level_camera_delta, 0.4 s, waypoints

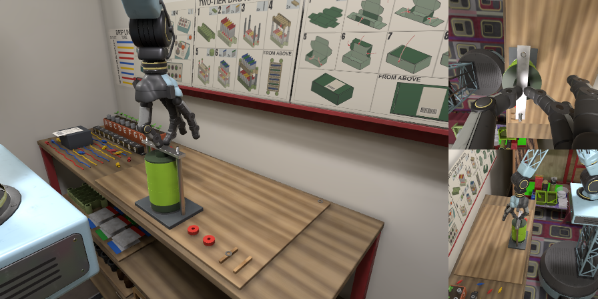R -174 264 731, 0 100 0, 69 0 72, 1, tips 0 -13 176, 30 94 177, 0 11 179, -30 94 176. Base. Camera 1275, -1 38 93, 100 2 0

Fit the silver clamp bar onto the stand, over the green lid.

R500502501500500500499t500518491i500500500m500471484r500500500 B500500500
